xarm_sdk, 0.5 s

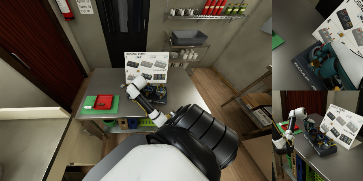R 428 -347 107, 0 0 -100, 89 -46 0, 18, tips 16 29 124, 24 62 126, 6 62 125, -10 40 59, -21 39 53. Base. Head -40 50. Camera 50 -53 683, 49 -41 -77, -64 -77 0
arm.set_servo_cartesian([427.7, -347.3, 106.7, -180.0, 0.0, 62.7])
arm.set_gripper_position(157)
arm.move_thumb(16.4, 29.5, 124.4)
arm.move_index(23.9, 62.0, 125.8)
arm.move_middle(6.0, 62.3, 125.3)
arm.move_ring(-10.1, 40.0, 58.9)
arm.move_little(-21.1, 39.2, 53.4)
base.move(0.0, 0.0, 0.0)
head.move(-40.0, 49.9)

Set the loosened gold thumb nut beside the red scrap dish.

arm.set_servo_cartesian([426.5, -347.7, 105.9, -180.3, -0.2, 119.3])
arm.set_gripper_position(20)
arm.move_thumb(16.5, 57.4, 113.4)
arm.move_index(21.4, 47.7, 120.3)
arm.move_middle(5.6, 48.8, 119.4)
arm.move_ring(-9.9, 41.7, 56.6)
arm.move_little(-21.0, 40.1, 52.0)
